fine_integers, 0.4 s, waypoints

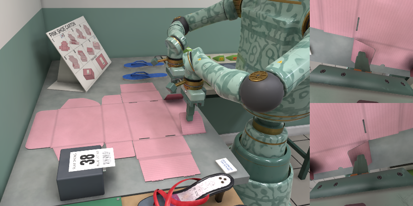R 393 -135 55, -1 0 -100, 2 -100 0, 0. L 390 75 54, 0 0 -100, 1 -100 0, 0. Base. Camera 681 825 534, -19 -86 -47, -98 20 3
39346,-13500,5544,31382,322,-120,0,38962,7451,5426,-31390,-174,36,0,0,0,0

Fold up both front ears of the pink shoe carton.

39052,-12422,3544,31413,316,-88,0,38766,6470,3426,-31432,-174,8,0,-16,29,-2
